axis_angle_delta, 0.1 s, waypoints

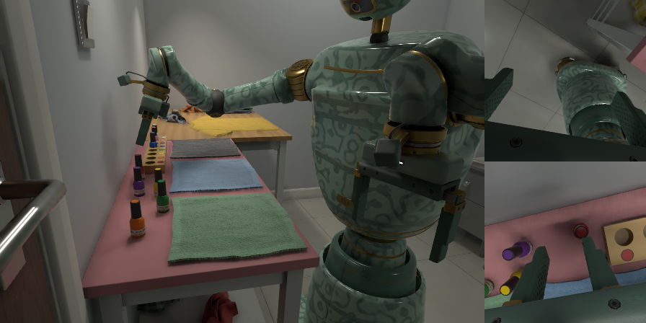R 580 -360 927, 32 -11 -94, -33 -94 -1, 38. L 380 250 908, -1 0 -100, 0 -100 0, 110. Base. Camera 764 450 1132, -50 -80 -32, -85 53 2

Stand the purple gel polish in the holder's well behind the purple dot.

right position: 1.8 4.7 -0.1; rotation: 0.41 0.68 0.60 0.8; gripper: 4.1
left position: 0.0 0.1 0.0; rotation: -0.22 -0.97 -0.02 0.6
base: 0.0 0.0 0.0
